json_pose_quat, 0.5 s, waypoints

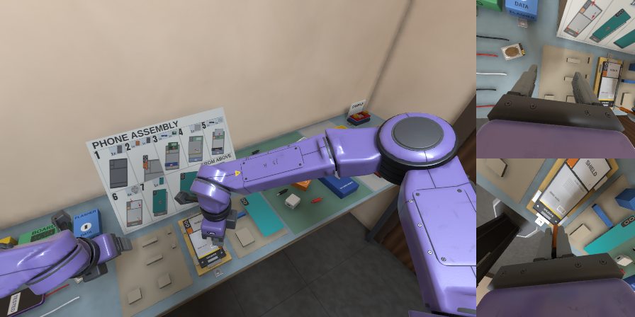R 440 -38 899, 0 0 -100, 92 -38 0, 11. L 456 224 909, 49 -3 -87, 22 -96 15, 70. Base. Camera 132 -19 1449, 73 -17 -66, -22 -97 0
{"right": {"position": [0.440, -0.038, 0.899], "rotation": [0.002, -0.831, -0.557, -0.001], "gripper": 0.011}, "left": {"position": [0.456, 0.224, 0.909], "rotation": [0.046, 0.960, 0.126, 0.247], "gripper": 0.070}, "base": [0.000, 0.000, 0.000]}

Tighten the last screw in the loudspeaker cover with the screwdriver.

{"right": {"position": [0.443, -0.041, 0.891], "rotation": [0.002, -0.987, -0.160, -0.002], "gripper": 0.000}, "left": {"rotation": [0.047, 0.960, 0.126, 0.246]}}
